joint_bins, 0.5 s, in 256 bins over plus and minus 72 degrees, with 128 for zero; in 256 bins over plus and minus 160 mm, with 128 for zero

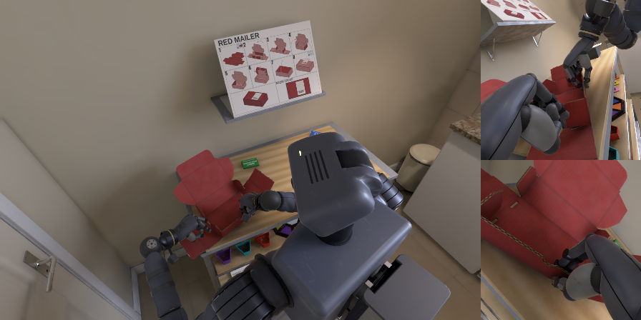R joints 26 19 -55 127 1 -100 53, 428 -37 45, 6 1 -100, 99 9 6, 0, tips 15 39 124, 23 50 125, 5 50 125, -10 43 56, -22 42 51. L joints 13 29 -6 98 102 -83 -55, 444 142 78, -12 -61 -78, -26 78 -57, 0, tips 21 -44 80, 17 -48 125, 6 -44 74, -10 -40 66, -22 -39 59. Torso joints 729. Base. Camera -89 298 940, 62 -39 -69, -59 -81 -7

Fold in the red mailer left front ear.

128 128 128 128 128 128 128 0 128 128 128 128 128 128 128 128 128 128 128 128 128 128 128 128 128 128 128 128 128 128 75 156 83 125 135 55 106 126 45 155 122 50 158 113 70 156 128 128 128 128
